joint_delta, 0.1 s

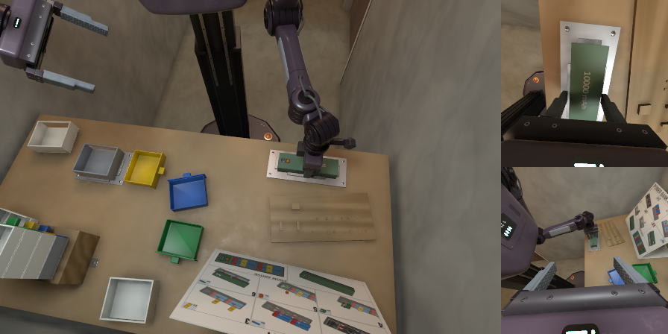R joints -38 73 59 141 -69 45 -109, 299 -174 449, 1 81 -59, 97 -14 -19, 110. L joints -16 -3 5 103 23 -86 49, 357 272 32, 0 -1 -100, 98 -20 0, 63. Torso joints 875. Base. Camera 692 113 806, -40 -3 -92, 4 100 -5

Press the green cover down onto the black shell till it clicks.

L500503496499502500502502 B500500500
